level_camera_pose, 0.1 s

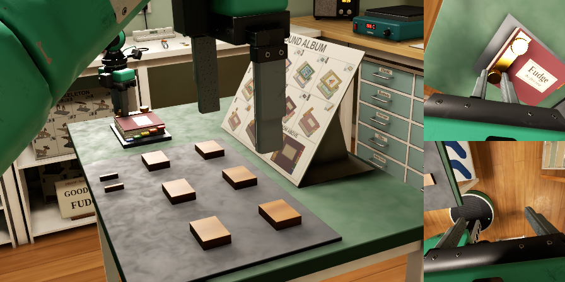R 12 141 419, 0 100 0, 40 0 -92, 110. L -281 416 1347, 0 100 0, 72 0 -69, 24. Camera 474, -2 36 93, 100 6 0
R503535355500600500540500408110 L430604587500600500572500431024

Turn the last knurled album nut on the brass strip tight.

L430604587500600501547501412000
